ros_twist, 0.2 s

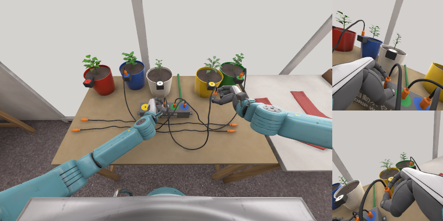R 501 -196 202, 46 70 -55, 83 -55 0, 3, tips 17 34 106, 18 59 107, 6 45 62. L 553 2 77, 52 -69 -50, -81 -59 -2, 2, tips 20 -35 106, 18 -59 108, 7 -46 62. Base. Head 0 54. Camera 134 0 592, 59 0 -81, 0 -100 0

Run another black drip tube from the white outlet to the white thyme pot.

right_twist: {linear: {x: 0.000, y: 0.000, z: 0.000}, angular: {x: 0.00, y: 0.00, z: 0.00}}
right_gripper: {position: 0.000}
right_thumb: {thumb_x: 0.000, thumb_y: 0.000, thumb_z: 0.000}
right_index: {index_x: 0.000, index_y: 0.000, index_z: 0.000}
right_middle: {middle_x: 0.000, middle_y: 0.000, middle_z: 0.000}
left_twist: {linear: {x: 0.004, y: 0.000, z: -0.017}, angular: {x: 0.07, y: -0.07, z: 0.33}}
left_gripper: {position: 0.000}
left_thumb: {thumb_x: -0.001, thumb_y: -0.001, thumb_z: -0.005}
left_index: {index_x: 0.001, index_y: 0.005, index_z: -0.006}
left_middle: {middle_x: 0.000, middle_y: 0.000, middle_z: 0.000}
cmd_vel: {linear: {x: 0.000, y: 0.000}, angular: {z: 0.00}}
head: {pan: 0.00, tilt: 0.00}
